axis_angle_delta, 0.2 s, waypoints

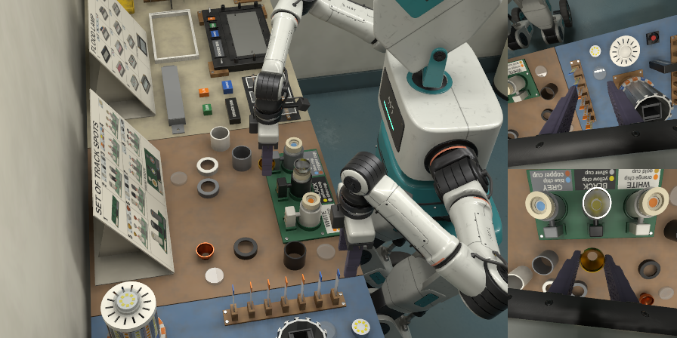R 433 -33 131, 1 0 -100, 9 100 0, 43. L 311 370 267, 0 0 -100, 0 100 0, 55. Base. Camera 571 1162 1422, -6 -67 -74, -100 9 0

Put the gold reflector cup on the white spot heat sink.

right position: -3.9 3.9 1.2; rotation: 0.58 0.79 0.18 0.4; gripper: 4.1
left position: 0.0 0.0 -0.1
